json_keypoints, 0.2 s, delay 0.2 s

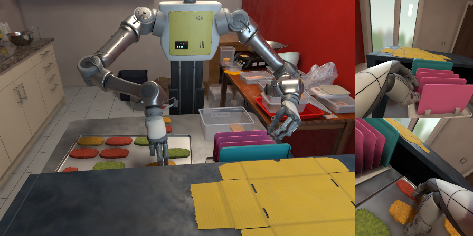R 702 -156 58, 2 0 -100, 99 10 2, 77, tips 11 5 134, 26 97 136, 6 98 135, -11 43 71. L 665 253 118, 28 -68 -68, -96 -21 -19, 15, tips 16 -35 134, 26 -66 135, 6 -66 136, -11 -43 71. Base. Camera 1420 -133 614, -87 4 -48, 5 100 -1
{"right": {"points": [699.0, -156.5, 177.6, 653.5, -161.2, 56.6, 749.6, -151.7, 58.7], "thumb": [11.0, 4.6, 134.1], "index": [26.0, 97.4, 135.7], "middle": [6.5, 97.5, 135.4], "ring": [-10.6, 43.5, 71.0]}, "left": {"points": [631.4, 333.6, 199.8, 648.5, 248.9, 114.7, 681.7, 256.2, 121.2], "thumb": [16.0, -35.2, 134.4], "index": [25.7, -66.3, 135.3], "middle": [6.4, -65.8, 135.7], "ring": [-10.7, -43.4, 71.4]}, "base": [0.0, 0.0, 0.000]}

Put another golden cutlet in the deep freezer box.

{"right": {"points": [699.6, -161.2, 177.2, 653.7, -166.0, 56.3, 749.9, -154.8, 58.1], "thumb": [10.8, 4.5, 134.1], "index": [26.0, 97.6, 135.6], "middle": [6.4, 97.7, 135.4], "ring": [-10.5, 43.5, 71.1]}, "left": {"points": [631.5, 333.8, 199.5, 648.6, 249.1, 114.5, 681.8, 256.4, 121.0], "thumb": [15.5, -35.0, 134.7], "index": [25.2, -66.5, 136.0], "middle": [6.3, -66.0, 135.8], "ring": [-10.4, -43.3, 71.7]}, "base": [-0.1, -0.1, 0.000]}
